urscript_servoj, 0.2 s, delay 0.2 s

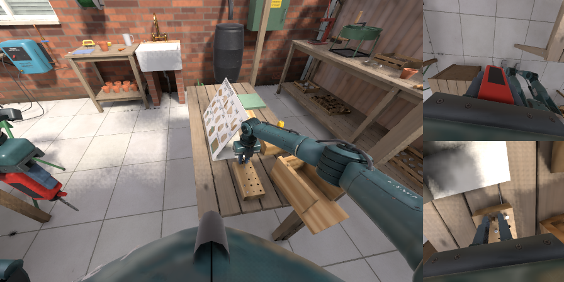R joints 65 17 -82 50 71 -75 25, 571 -152 55, -1 0 -100, 15 -99 0, 20. L joints 110 96 -97 128 -83 101 -147, 296 397 321, -1 -1 -100, 1 -100 1, 42. Torso joints 481. Base. Head 0 44. Camera 112 0 633, 72 0 -70, 0 -100 0
servoj([1.1266, 0.2927, -1.4357, 0.8772, 1.2450, -1.3083, 0.4438]) # right
rq_move(209) # right
servoj([1.9199, 1.6821, -1.7015, 2.2300, -1.4532, 1.7620, -2.5723]) # left
rq_move(158) # left
set_torso([0.481])
set_base([0.000, 0.000, 0.0000])
set_head([0.0003, 0.7684])

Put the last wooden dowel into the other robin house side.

servoj([1.1271, 0.2909, -1.4374, 0.8755, 1.2422, -1.3101, 0.4458]) # right
rq_move(255) # right
servoj([1.9213, 1.6812, -1.6995, 2.2305, -1.4512, 1.7647, -2.5707]) # left
rq_move(181) # left
set_base([0.000, 0.000, 0.0004])
